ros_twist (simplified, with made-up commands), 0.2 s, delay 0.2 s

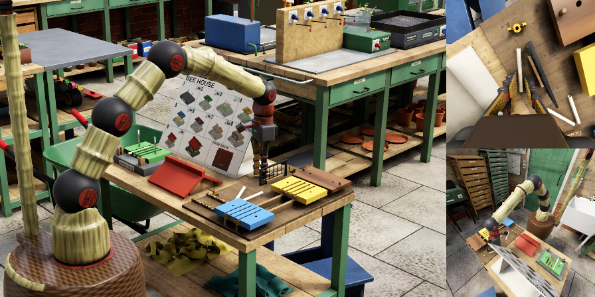R 720 -16 30, -1 0 -100, -38 -93 0, 19. Base. Camera -760 -1544 952, 60 71 -37, 76 -65 -1

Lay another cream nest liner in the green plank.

twist: {linear: {x: -0.003, y: 0.003, z: -0.001}, angular: {x: 0.00, y: -0.01, z: -0.03}}
gripper: {position: 0.009}
cmd_vel: {linear: {x: 0.000, y: 0.000}, angular: {z: 0.00}}
